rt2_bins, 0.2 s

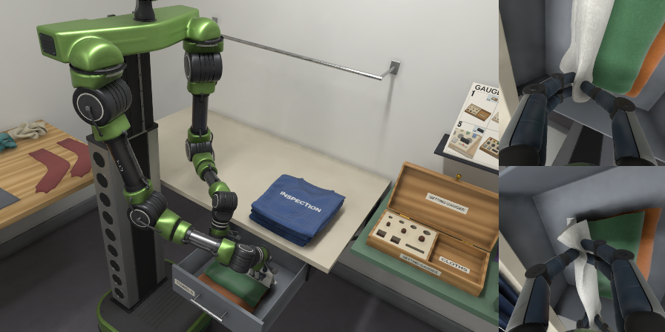R 518 53 763, 2 35 -94, -13 -93 -35, 1, tips 0 -11 144, 12 6 145, -12 7 145. L 337 58 776, 0 34 -94, 7 -94 -34, 5, tips 0 6 143, 12 -15 147, -12 -16 146. Base. Camera 938 -852 1854, -42 73 -53, 84 54 8

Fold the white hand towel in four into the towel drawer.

0 128 117 119 124 128 128 255 128 128 128 128 128 128 128 128 128 128 117 119 124 127 128 255 128 128 128 128 128 128 128 128 128 128 128 128
